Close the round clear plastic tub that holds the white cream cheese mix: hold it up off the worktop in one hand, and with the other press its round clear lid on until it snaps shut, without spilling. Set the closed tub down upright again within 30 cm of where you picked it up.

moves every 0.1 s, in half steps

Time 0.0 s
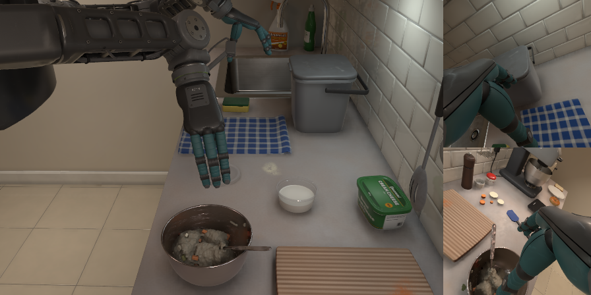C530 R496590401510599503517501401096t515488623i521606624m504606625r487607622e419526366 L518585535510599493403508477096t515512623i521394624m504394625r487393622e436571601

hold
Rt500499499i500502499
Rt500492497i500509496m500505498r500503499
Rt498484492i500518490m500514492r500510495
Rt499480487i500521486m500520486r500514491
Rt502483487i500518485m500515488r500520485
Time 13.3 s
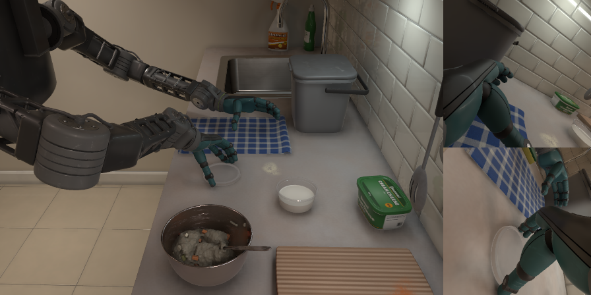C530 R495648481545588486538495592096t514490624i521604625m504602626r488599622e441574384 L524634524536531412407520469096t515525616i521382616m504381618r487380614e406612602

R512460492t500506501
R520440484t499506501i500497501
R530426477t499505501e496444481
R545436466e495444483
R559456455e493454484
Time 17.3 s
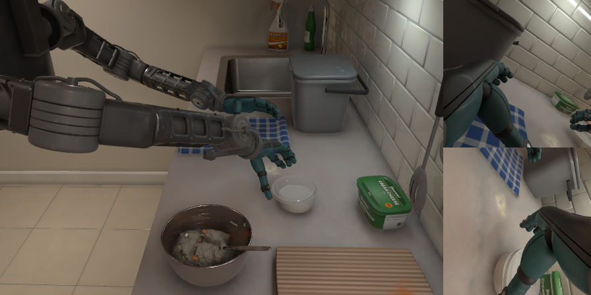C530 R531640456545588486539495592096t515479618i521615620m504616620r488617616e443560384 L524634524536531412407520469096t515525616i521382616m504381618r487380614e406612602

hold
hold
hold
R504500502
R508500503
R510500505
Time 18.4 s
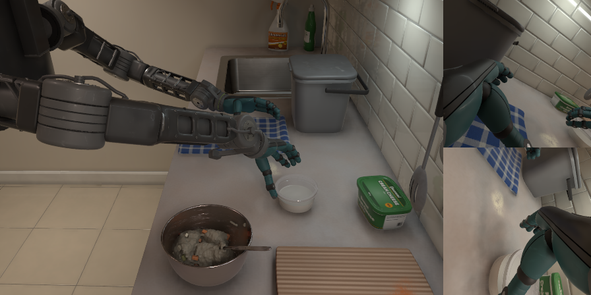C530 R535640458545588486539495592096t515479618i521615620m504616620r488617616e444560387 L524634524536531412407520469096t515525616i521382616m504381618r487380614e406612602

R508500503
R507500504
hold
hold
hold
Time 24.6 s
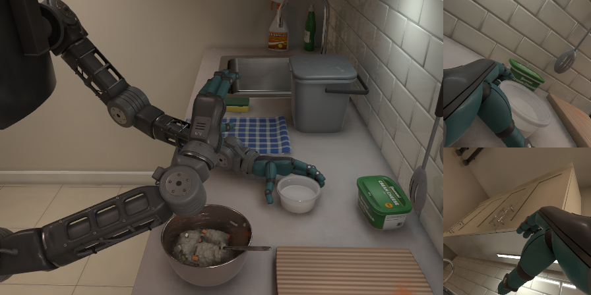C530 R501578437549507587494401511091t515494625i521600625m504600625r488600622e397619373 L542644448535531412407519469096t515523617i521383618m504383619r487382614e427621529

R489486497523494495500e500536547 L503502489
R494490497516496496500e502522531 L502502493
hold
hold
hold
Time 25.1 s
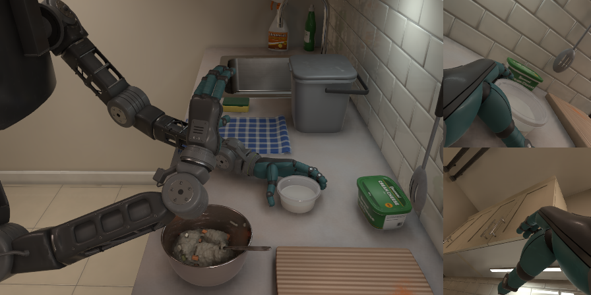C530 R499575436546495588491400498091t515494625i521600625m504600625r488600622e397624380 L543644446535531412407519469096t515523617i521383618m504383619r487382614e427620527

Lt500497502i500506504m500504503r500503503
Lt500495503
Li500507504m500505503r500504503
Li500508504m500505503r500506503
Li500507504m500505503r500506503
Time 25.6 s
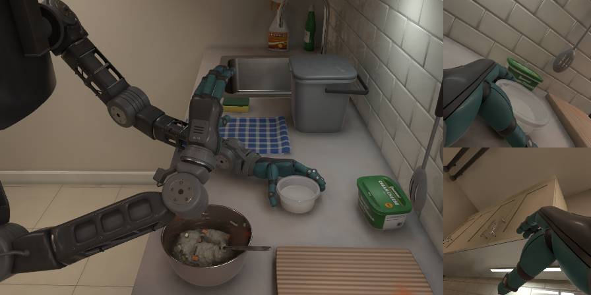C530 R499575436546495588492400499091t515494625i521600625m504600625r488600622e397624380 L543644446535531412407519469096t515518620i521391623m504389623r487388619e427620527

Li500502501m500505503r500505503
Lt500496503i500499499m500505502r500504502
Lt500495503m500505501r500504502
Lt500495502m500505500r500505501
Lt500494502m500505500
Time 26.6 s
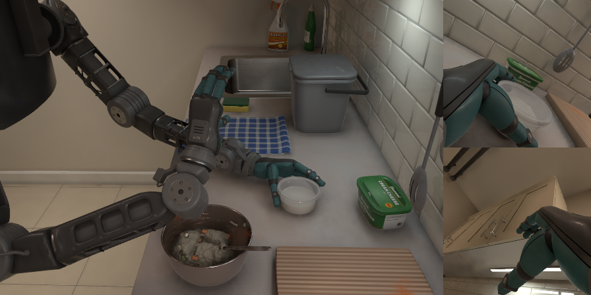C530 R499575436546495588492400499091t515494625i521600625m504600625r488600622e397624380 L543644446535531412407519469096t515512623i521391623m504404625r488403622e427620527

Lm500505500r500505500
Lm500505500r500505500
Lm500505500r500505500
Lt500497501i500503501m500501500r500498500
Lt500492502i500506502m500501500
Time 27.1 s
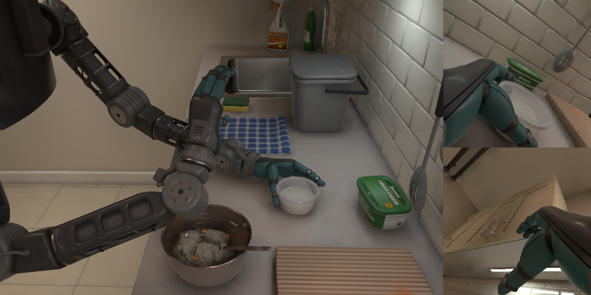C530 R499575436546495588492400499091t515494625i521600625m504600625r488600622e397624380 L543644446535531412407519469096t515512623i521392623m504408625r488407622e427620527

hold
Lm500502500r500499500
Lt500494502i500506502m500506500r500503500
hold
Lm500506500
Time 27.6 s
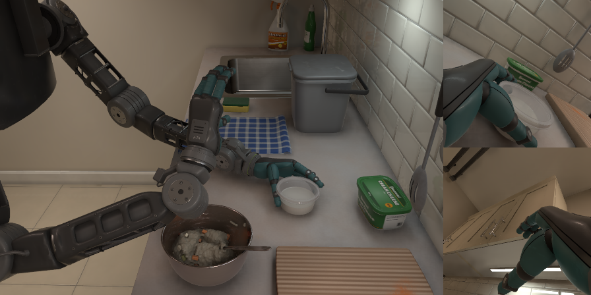C530 R499575436546495588492400499091t515494625i521600625m504600625r488600622e397624380 L543644446536531412407519469092t515509624i521396624m504409625r488407622e427620527

Lt500492502i500504502m500505500
hold
hold
L500496500
L500488500
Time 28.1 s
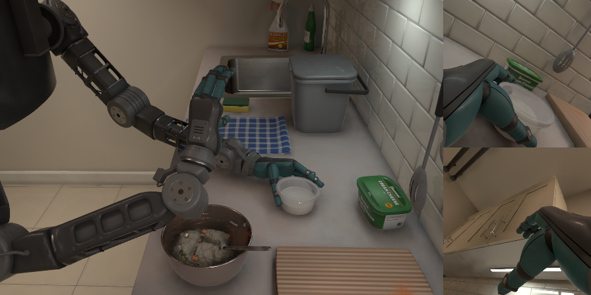C530 R499575436546495588492400499091t515494625i521600625m504600625r488600622e397624380 L543644446535531412407519469090t515508624i522396625m504410626r488408622e427620527

L500468500
L501446499e500504514
L500430500e506502524
L499420501e513498534
L491416505e516496543
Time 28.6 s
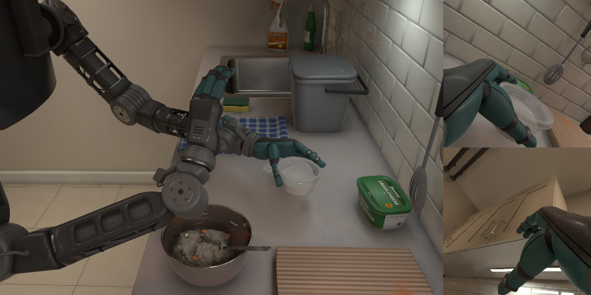C530 R499575436546495588492400499091t515494625i521600625m504600625r488600622e397624380 L542627446536531412407519469090t514508624i522397625m504410626r488408622e428621532

L483416508e513498546
L470418515e503504544
L461420520t502494502i498503501e496508542
L457424521e495506541
L457424521e496504537
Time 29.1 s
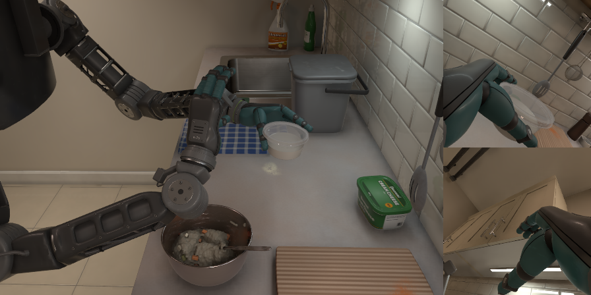C530 R499575436546495588492400499091t515494625i521600625m504600625r488600622e397624380 L533605451536531412407519469090t516508624i521396625m503410626r488408622e429622543

L455422523e499500537
L455422523t499494501e514486553
L455424523e522476559
L455424523e517480544
L454424521e510486529
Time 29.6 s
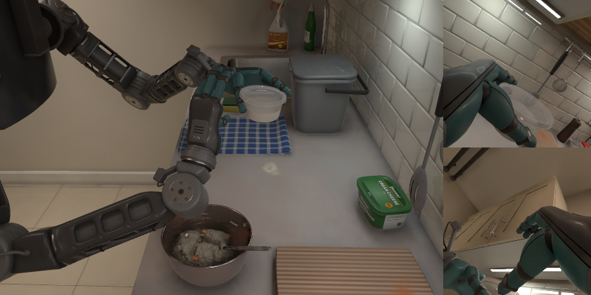C530 R499575436546495588492400499091t515494625i521600625m504600625r488600622e397624380 L521585458536531412407519469088t515507624i520397625m503411626r488408622e432619555

L457426521e509486522
L465440519e509488516
L477456513e510490510
L487476507e505494506
hold
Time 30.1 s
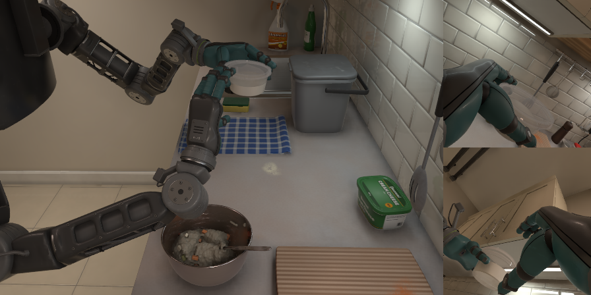C530 R499575436546495588492400499091t515494625i521600625m504600625r488600622e397624380 L514573461536531412407519469088t515507624i520397625m503411626r488408622e434616559

hold
hold
R507500516e508508517
R513500532e516516537
R521498549e525520556
R527498557e531518565
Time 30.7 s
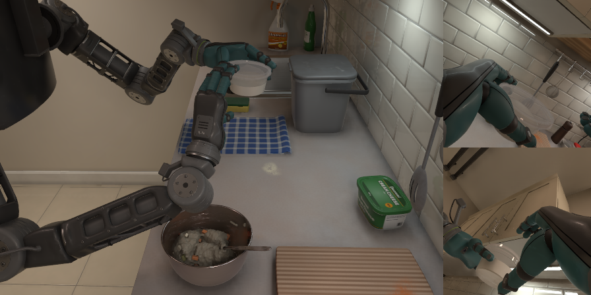C530 R502575442546495588492400499091t515494625i521600625m504600625r488600622e401627387 L514573461535531412407519469088t514507624i520397625m503411626r488408622e434616559

R525496556e529514563
R523498547e525510556 Li500501501
R520500542e521506549
R520500539e519502537
R516500532
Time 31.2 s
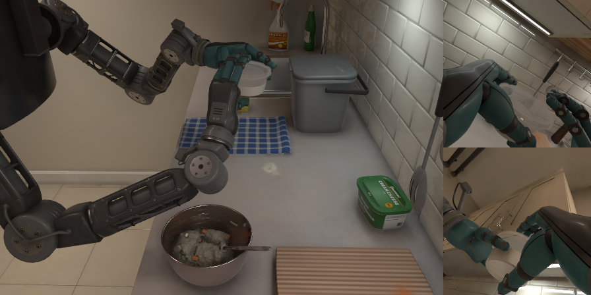C530 R508575455546495588492400498091t515494625i521600625m504600625r488600622e408629402 L514573461535531412407519469088t514507624i521398625m503411626r488408622e434616559

R512500522
R507500510
hold
hold
Rt500504500i500495500m500495500r500496500
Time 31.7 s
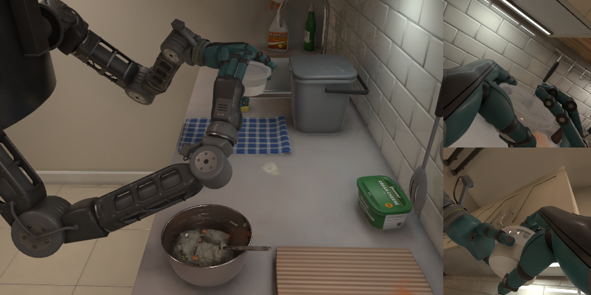C530 R510574458546495588492400498091t515494625i521600625m504599625r488600622e409629404 L514573461535531412407519469088t514507624i521398625m503411626r488408622e434616559

hold
Ri500495500m500495500r500496500
Rt500503500i500495500m500495500r500496500
Rt500503500i500495500m500495500r500496500
Rt500503500i500495500m500495500r500496500
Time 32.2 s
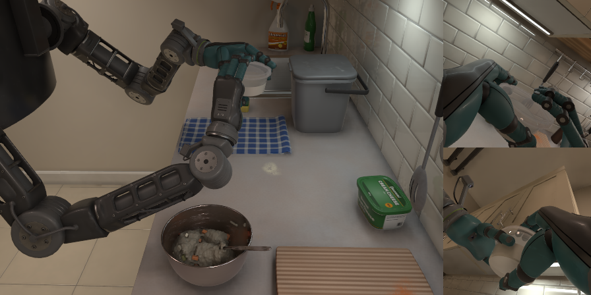C530 R510574458547495588492400498076t515500625i521591625m504591625r488593622e409629404 L514573461535531412407519469088t514507624i521398625m503411626r488408622e434616559

Rt500503500i500495500m500495500r500496500
Rt500503500i500495500m500495500r500496500
Rt500503500i500495500m500495500r500496500
Rt500503500i500495500m500495500r500496500
Rt500503500i500495500m500495500r500496500
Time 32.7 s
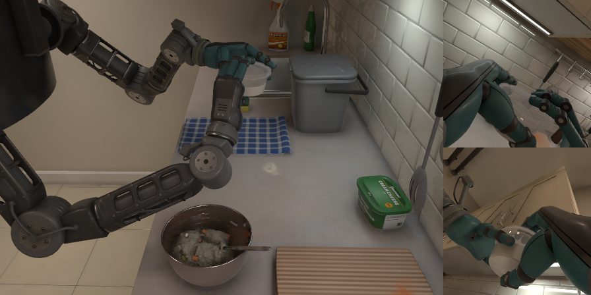C530 R510574458547495588492400498064t515504625i521583625m504584625r488587622e409629404 L514573461535531412407519469088t514507624i521398625m503411626r488408622e434616559

Rt500503500i500495500m500495500r500496500
Rt500503500i500495500m500495500r500496500
Rt500503500i500495500m500495500r500495500
Rt500503500i500495500m500495500r500495500
Rt500504500i500501500m500495500r500495500
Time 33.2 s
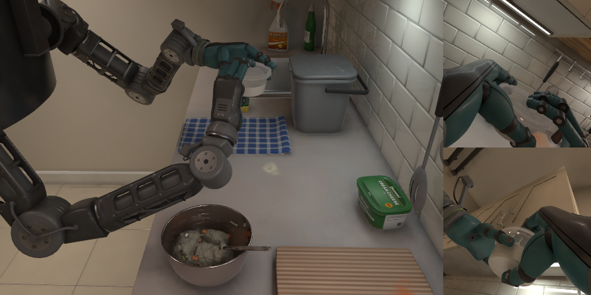C530 R510574458547495588492400498053t515509625i521577625m504576625r488581622e409629404 L514573461535531412407519469088t514507624i521398625m503411626r488408622e434616559

Ri500502500m500495500r500495500
Rt500504500m500495500r500495500
Rt500505500m499500500r500495500
Rt500501500i500499500m500499500r500494500
Rt500510499i500494499m500497499
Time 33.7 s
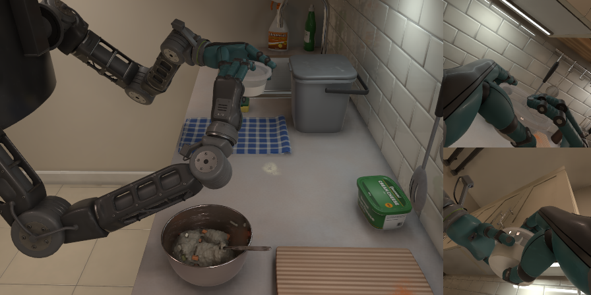C530 R510574458547495588492400498050t515512625i521579625m504574626r488573622e409629404 L514573461535531412407519469088t514507624i521398625m503411626r488408622e434616559

Rt501522496i500487498m501492497 Lt500493502i499501501m501505500r500502500
Rt502536491i500480496m500488496
Rt503536490i500481496m500488496r500494498
Rt503538489i500478495m500484496r500493498
hold
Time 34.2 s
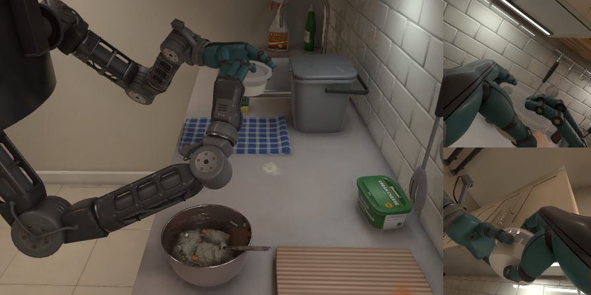C530 R510575458547495588492400498042t516515624i521574625m504572625r488570621e409629404 L514573461535531412407519470090t515509624i521398625m503409626r488410622e434616559

hold
Rt502538488
Rt502539488i499480495
hold
hold
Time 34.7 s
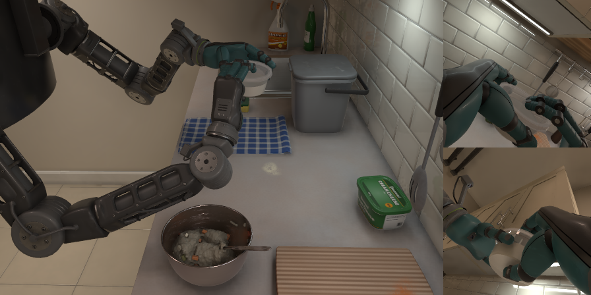C530 R510575458547495588492400498042t516515625i520574625m503571625r488569621e409629404 L514573461535531412407519470091t515509624i521398625m503409626r488410622e434616559

hold
hold
hold
Rt501539488
hold
Rm501486495
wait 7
Lt498491502
Rt501539488
hold
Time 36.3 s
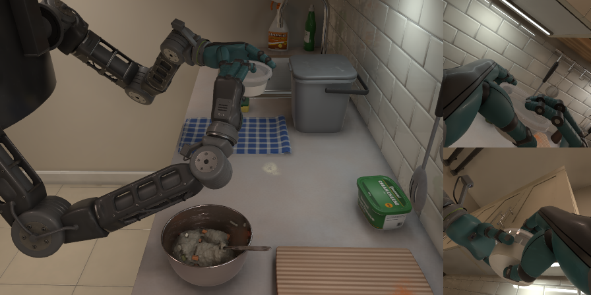C530 R510575458546495588492400498042t515515625i520574625m503571625r487569621e409629404 L514573461535531412407519470091t514509624i521398625m503409626r488410622e434616559

hold
hold
Rt501539488
hold
hold
hold
hold
hold
hold
Rr500496499
Rt500539488
hold
hold
Lt500491502m501507499
hold
hold
hold
hold
hold
hold
hold
hold
hold
hold
hold
hold
hold
hold
Rm501485495
hold
hold
hold
hold
Rt501539488
hold
Lt501492502
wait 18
Rr501496500 Lt499491502
Rt501537489i500481495m501486495
Rt500518497i500491498m501493498r500498500
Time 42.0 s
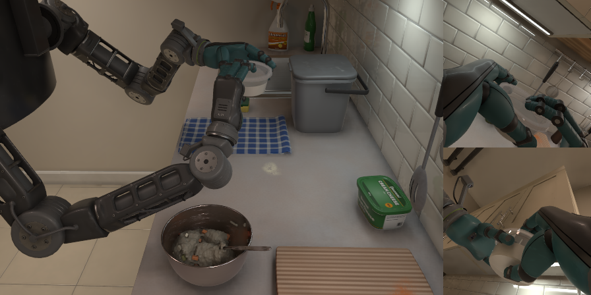C530 R510575458546495588492400498042t515515625i520573625m504571625r488570622e409629404 L514573461535531412407520469090t515508624i521398625m504409626r488410622e434616559

Rt500499500i500501500m499500500r500500499
Rt500498500i500502500m500502500r500502499
Rt500496500i500504500m500504500r500505499
Rt500492499i500512500m501514499r500515500
Rt500480498i500524500m500524499r500523501
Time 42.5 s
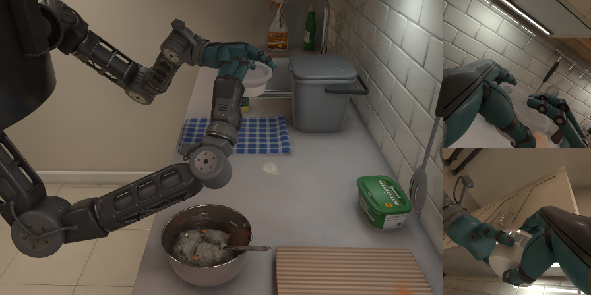C530 R510574458546495588492400498058t515508624i520582625m504580625r487579621e409629404 L514573461535531412407519469089t514507624i521398625m504409626r488410622e434616559

Rt500483499i501519500m500522499
Rt500490500m500513500r500515500
Rt500499501
hold
hold
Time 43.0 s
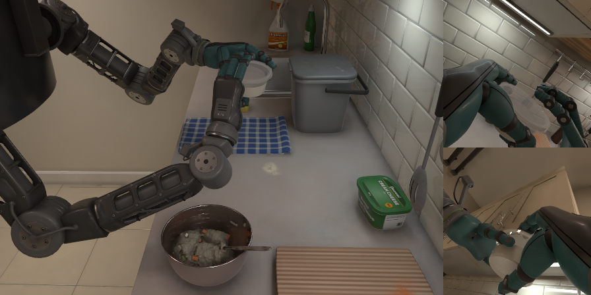C530 R510574458546495588492400498088t515495624i521598625m504598625r487598622e409629404 L514573461535531412407519469088t514507625i521398625m504410626r488410622e434616559

hold
Lt501494502
hold
R497500497
R496500493
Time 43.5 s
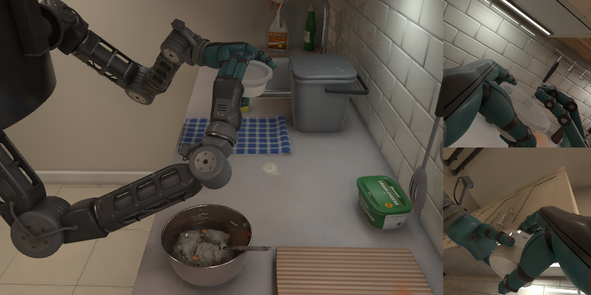C530 R510574458547495588492400498088t515495625i521598625m504598625r487598622e409629404 L514573461535531412407519469088t515507625i521398625m504410626r488410622e434616559

R491500484
R487500474
R480498458
R472496444e472510488
R465498431
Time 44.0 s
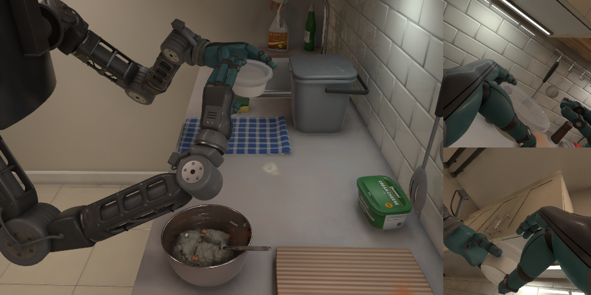C530 R504574447547495588492400499088t515495625i521598625m504598625r487598622e404630400 L514573461535531412407519469088t515506625i521398625m504410626r488410622e434616559

R461498424
R463496425
R468496437e474506486
R476498454e484506501
R487498471
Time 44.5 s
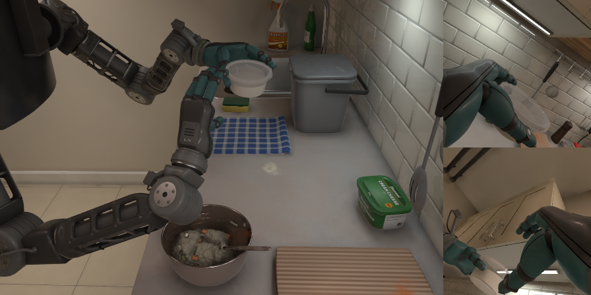C530 R495573430547495588491400499088t515495625i521598625m504598625r487598622e396632395 L514573461535531412407519469088t515506625i521398625m504410626r488410622e434616559

R492498486
hold
hold
hold
L501502499
L510516493
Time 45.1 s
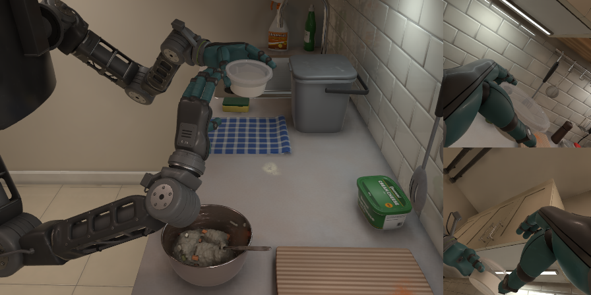C530 R495573429547495588491400499088t515495625i521598625m504598625r487598622e395632395 L514573461535531412407519469088t515506625i521398625m504410626r488410622e434616559

L520534489
L534556484
L542570480
L545578477e492510480
L546578476e495508477
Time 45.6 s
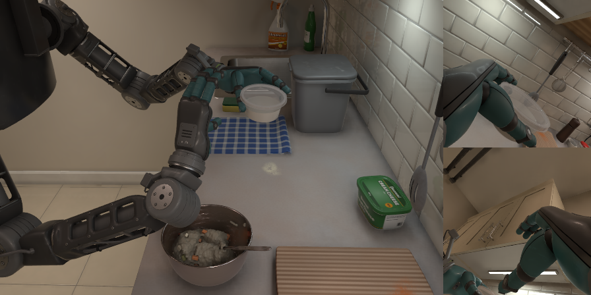C530 R495573429547495588491400498088t515495625i521598625m504598625r487598622e395632395 L523588456535531412407519470088t515506625i521398625m504410626r488410622e431619555

L547578477e498506472
L547578477e498506466
L547578477e500504462
L545578477e501500458
L545578477e501496455
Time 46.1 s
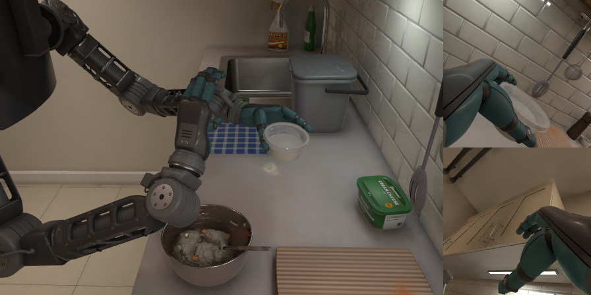C530 R495573429546495588491400498088t515495625i521598625m504598625r487598622e396632395 L536610450535531412407519470088t515506625i521398625m504410626r488410622e431620546

L542578480e503494451
L533578485500498500500e497498453
L520578492e493502460
L510580496e491504467
L503574500e488504470
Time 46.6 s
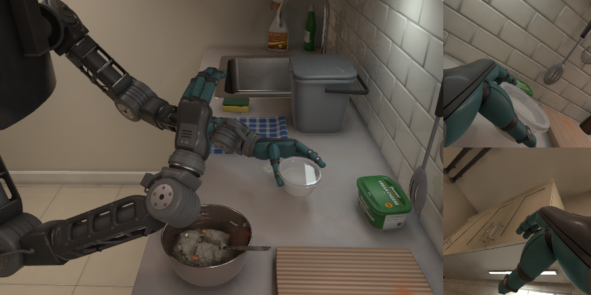C530 R495573429547495588491400498088t515495625i521598625m504598625r487598622e395632395 L543632446536531412407520469088t515506625i521398625m504410626r488410622e431619534

L500560500e488504473
L500544500e489504474
L501532501e492502480
L501522501
L500514500
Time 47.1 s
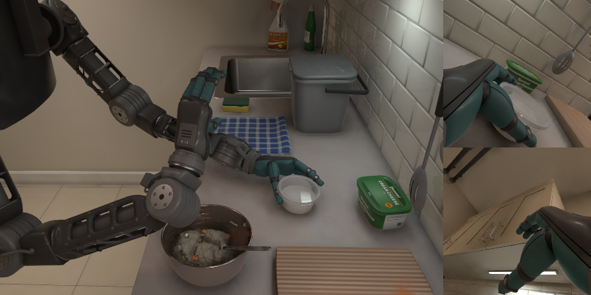C530 R495573429546495588491400498088t515495625i521598625m504598625r487598622e396632395 L543643446536531412407520469088t515506625i521397625m504410626r488410622e428620528

L500514500
Lt498495501
L499506499
hold
hold
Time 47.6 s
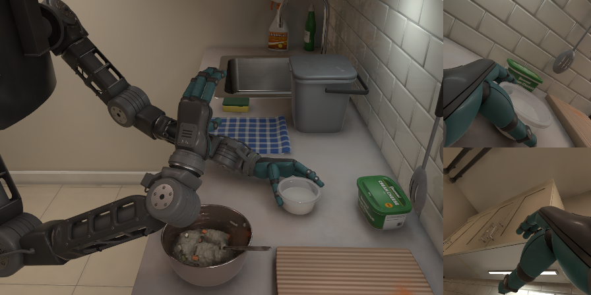C530 R495573429546495588491400498088t515495625i521598625m504598625r487598622e395632395 L543644446536531412407520469088t515506625i521396625m505410625r488410622e428620527

L500500500500500500500
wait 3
L500500500
hold
L500500500500500500500
hold
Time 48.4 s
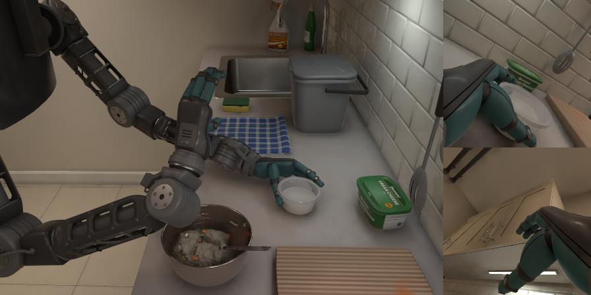C530 R495573429546495588491400498088t515495625i521598625m504598625r487598622e395632395 L543644446536531412407521469088t515506625i521397625m504410626r488410622e427620527

Lt500496501i500502501m500504500
Lt500499500i500501500m500501500
Lt500501500i500499500m500499500r500499500
Lt500503499i500498499m500496500r500496500
Lt500505499i499494498m500493500r500493500
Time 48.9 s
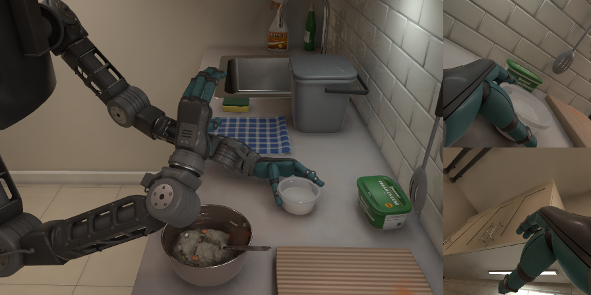C530 R495573429546495588491400499088t515495625i521598625m504598625r487598622e396632395 L543644446536531412407521469091t515509624i522396625m504409626r488408622e427620527

Lt500514493i499483489m500475494r500480496
Lt501522487i499479486m500478494r500475493
Lt503521486i500486489m500480492r500480493
Lt500507495i500498499
Lt496497502i500504503m500496498r500497498
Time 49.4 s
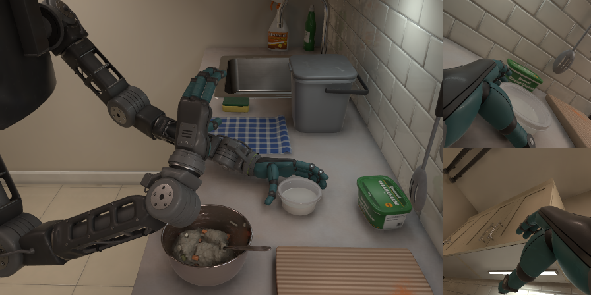C530 R495573429546495588491400499088t515495625i521598625m504598625r487598622e395632395 L543644446536531412407520469096t517532611i521377613m504382618r488382615e427620527

Lt497495504
hold
Lt502498500i500501501
hold
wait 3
L499504499
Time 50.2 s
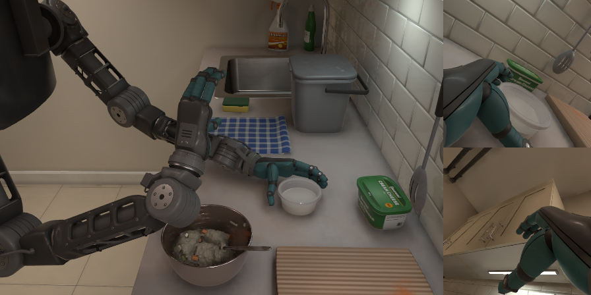C530 R495573429546495588491400498088t515495625i521598625m504598625r487598622e395632395 L543644446536531412407520469096t515525616i521382617m504381618r488381614e427620527

L497506500501500501500
L497506500
L497500503
L494498508
L491498520
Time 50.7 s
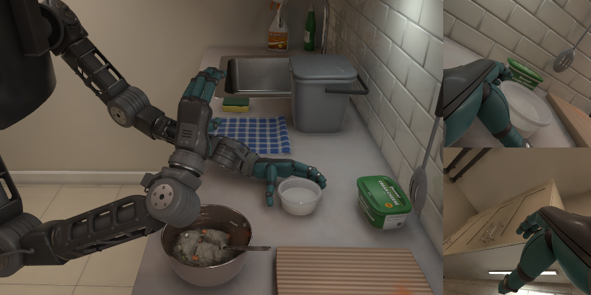C530 R495573429546495588491400499088t515495625i521598625m504598625r487598622e396632395 L542645447536531412407520469096t515525616i521382617m504381618r488381614e427621529

L485496534
L480494540
L479490542e492514571
L476486542
L468478544
